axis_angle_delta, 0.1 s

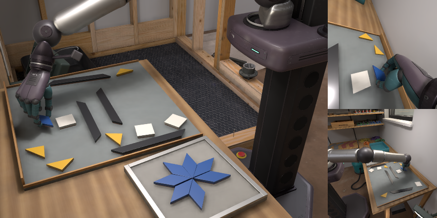R 758 -49 42, 0 0 -100, 66 75 0, 18, tips 15 22 124, 15 68 126, 7 43 69, -10 40 61, -21 39 56. Base. Camera 794 858 650, -34 -75 -57, -91 41 0

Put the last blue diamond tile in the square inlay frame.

position: -1.9 2.7 2.4; rotation: -0.86 0.52 0.00 0.5; gripper: 0.3; thumb: 0.0 0.7 -0.1; index: 0.1 -0.7 -0.2; middle: 0.0 0.1 -0.2; ring: 0.0 0.1 -0.1; little: 0.0 0.1 -0.1
base: 0.0 0.0 0.0
